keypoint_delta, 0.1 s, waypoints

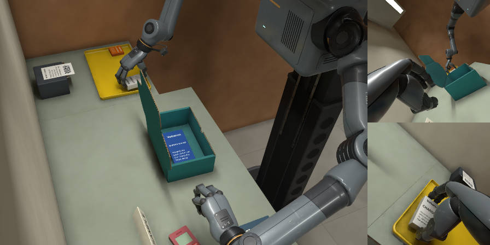R -153 946 1184, 0 100 0, -88 0 -48, 67, tips 17 4 124, 27 87 125, 6 87 125, -14 42 56. L 97 823 544, -34 71 62, 34 71 -62, 30, tips 17 -24 124, 26 -70 125, 6 -70 125, -13 -40 67. Base. Camera 979, 4 70 71, 100 -5 0

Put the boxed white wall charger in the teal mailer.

R502469493486499495512499510t501518499i499492500m500489499r500499501 L500500500502503497499497503t500500500i500500500m500500500r500500500 B500500500
